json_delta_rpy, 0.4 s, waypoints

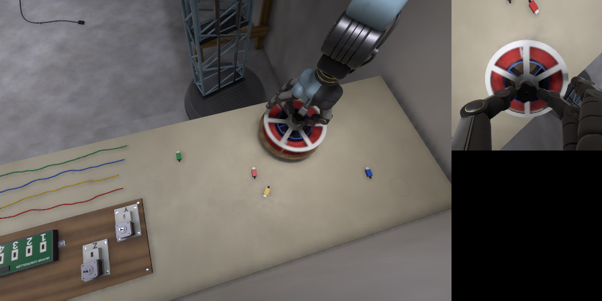R 605 -113 140, 0 -1 -100, -94 -35 0, 37, tips 0 -31 176, 30 94 176, 0 29 178, -30 94 176. Base. Camera 774 -499 726, -29 20 -94, 51 86 2

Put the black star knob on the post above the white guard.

{"arm": {"position": {"x": 0.0, "y": 0.4, "z": -8.2}, "rotation": {"roll": -0.1, "pitch": 0.0, "yaw": 0.0}, "grip": 0.15, "thumb": {"thumb_x": 0.0, "thumb_y": 6.4, "thumb_z": -1.7}, "index": {"index_x": 0.0, "index_y": 0.1, "index_z": -0.1}, "middle": {"middle_x": 0.0, "middle_y": -11.0, "middle_z": -3.0}, "ring": {"ring_x": 0.0, "ring_y": 0.1, "ring_z": -0.1}}, "base": {"forward": 0.1, "left": 0.0, "turn_left": 0.0}}
